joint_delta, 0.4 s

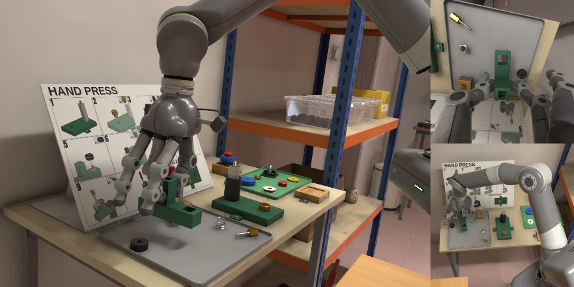R joints 15 39 37 95 -43 62 -51, 631 126 100, 2 3 -100, 42 91 4, 21, tips 0 -24 175, 30 97 175, 0 20 178, -30 95 176. Torso joints 705. Camera 508 816 343, 6 -98 -21, -99 -8 9

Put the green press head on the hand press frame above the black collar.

R476437468480546558668485t500523491i500497502m500464482r500499500
